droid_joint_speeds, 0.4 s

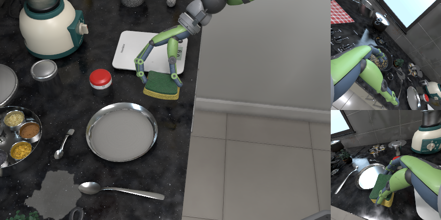R joints 30 34 19 85 34 34 -33, 740 -299 90, 1 68 -73, 100 -1 1, 79, tips 15 -7 143, 23 86 144, 6 87 144. L joints 11 5 1 113 62 15 -6, 664 273 235, 45 -79 -42, -76 -58 28, 118, tips 15 27 141, 23 -110 144, 6 -110 144. Torso joints 366. Camera 643 371 851, 8 -60 -80, -99 -13 0

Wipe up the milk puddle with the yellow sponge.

[0.19, 0.10, 0.00, 0.07, 0.15, 0.01, -0.36, 0.37, 0.000, 0.000, 0.000, 0.000, 0.000, 0.000, 0.000, 0.000, 0.000, 0.00, 0.00, 0.00, 0.00, 0.01, 0.00, -0.01, 0.00, 0.000, 0.000, 0.000, 0.000, 0.000, 0.000, 0.000, 0.000, 0.000, 0.001]
